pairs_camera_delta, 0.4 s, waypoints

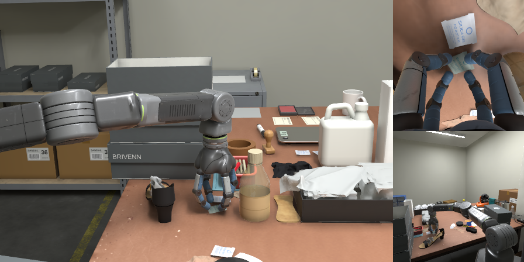R 49 178 1275, 3 95 30, 49 25 -83, 35, tips 0 -26 146, 25 0 147, 0 25 147, -25 0 147. Camera 578, -3 -95 -30

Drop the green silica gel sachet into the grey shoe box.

position x=+2 y=+9 z=+3 rotation rx=-0.1 ry=-3.5 rz=-1.2 grip=-19 thumb thumb_x=+0 thumb_y=+9 thumb_z=+0 index index_x=-8 index_y=+0 index_z=+0 middle middle_x=+0 middle_y=-10 middle_z=+0 ring ring_x=+9 ring_y=+0 ring_z=+0
